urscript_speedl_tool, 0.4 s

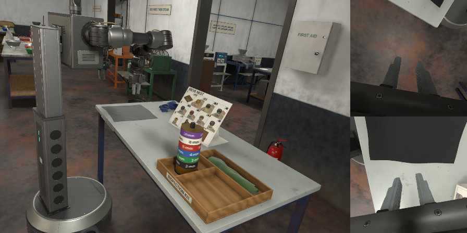R -219 452 1671, -1 100 0, 71 0 71, 27. L -547 452 2007, 0 100 1, -71 1 -70, 29. Base. Camera 654, 4 34 94, 99 -12 0

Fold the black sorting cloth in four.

speedl(in_tool([0.002, 0.001, 0.001, 0.00, 0.00, 0.00]), a=5) # right
rq_move(192) # right
speedl(in_tool([-0.002, 0.001, 0.000, 0.00, 0.00, 0.00]), a=5) # left
rq_move(189) # left
set_base([0.000, 0.000, -0.406])
